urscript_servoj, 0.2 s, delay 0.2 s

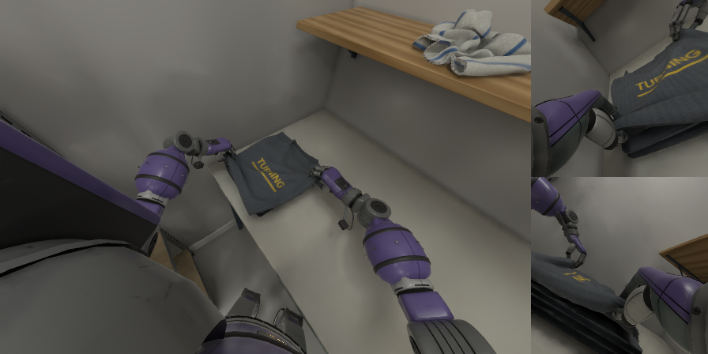R joints 25 17 -32 72 -63 34 82, 484 13 889, 38 60 -70, 37 59 71, 4, tips 15 40 123, 16 59 126, 4 57 126, -13 51 122. L joints 13 26 14 85 58 -61 -48, 455 350 871, 18 -9 -98, -89 42 -20, 3, tips 17 -38 124, 24 -57 125, 4 -55 126, -13 -50 122. Torso joints 538. Base. Head 23 54. Camera 72 28 1423, 54 23 -81, 39 -92 0
servoj([0.4443, 0.3047, -0.5574, 1.2500, -1.1072, 0.5971, 1.4308]) # right
rq_move(245) # right
set_thumb([0.015, 0.040, 0.123]) # right
set_index([0.016, 0.059, 0.126]) # right
set_middle([0.004, 0.057, 0.126]) # right
set_ring([-0.013, 0.051, 0.122]) # right
servoj([0.2215, 0.4571, 0.2485, 1.4767, 1.0150, -1.0568, -0.8371]) # left
rq_move(248) # left
set_thumb([0.017, -0.038, 0.124]) # left
set_index([0.024, -0.057, 0.125]) # left
set_middle([0.004, -0.055, 0.126]) # left
set_ring([-0.013, -0.050, 0.122]) # left
set_torso([0.538])
set_base([0.000, 0.000, 0.0000])
set_head([0.3982, 0.9505])

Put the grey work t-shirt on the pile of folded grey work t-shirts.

servoj([0.4873, 0.3024, -0.5586, 1.2126, -1.1007, 0.6131, 1.4428]) # right
rq_move(255) # right
set_thumb([0.019, 0.067, 0.110]) # right
set_index([0.020, 0.037, 0.117]) # right
set_middle([0.005, 0.048, 0.121]) # right
set_ring([-0.013, 0.050, 0.122]) # right
servoj([0.2221, 0.4567, 0.2478, 1.4743, 1.0145, -1.0563, -0.8381]) # left
rq_move(255) # left
set_thumb([0.019, -0.067, 0.110]) # left
set_index([0.020, -0.039, 0.117]) # left
set_middle([0.005, -0.044, 0.120]) # left
set_ring([-0.012, -0.049, 0.122]) # left
set_base([0.000, 0.000, -0.0001])
